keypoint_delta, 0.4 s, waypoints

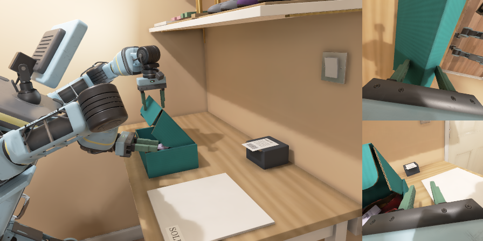R -122 359 886, 98 20 1, 2 -3 -100, 38. L -137 280 1129, -1 100 -1, -95 -1 -30, 65. Base. Camera 504, -3 30 95, 100 9 0

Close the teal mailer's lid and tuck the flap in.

R523496485490517529506487496 L460525488555513519544478512 B500500500
